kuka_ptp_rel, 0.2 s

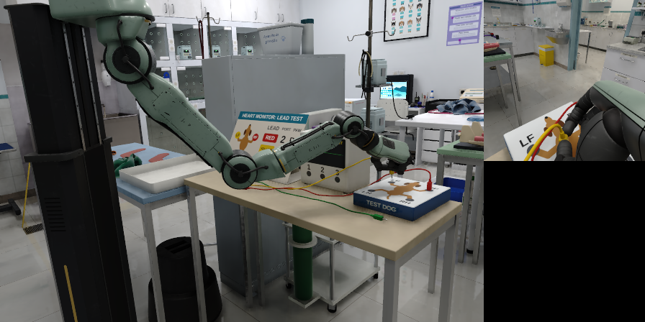R joints -11 34 80 9 -64 34, 820 222 108, 18 52 -84, 97 -22 7, 1, tips 21 41 128, 24 68 131, 8 54 76, -14 51 67. Torso joints 634. Base. Camera 447 -919 436, -10 97 -24, 99 9 -6

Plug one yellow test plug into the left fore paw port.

PTP_REL {A1 -0.28, A2 1.51, A3 -3.76, A4 1.66, A5 2.10, A6 5.02}
GRIP(0.6)
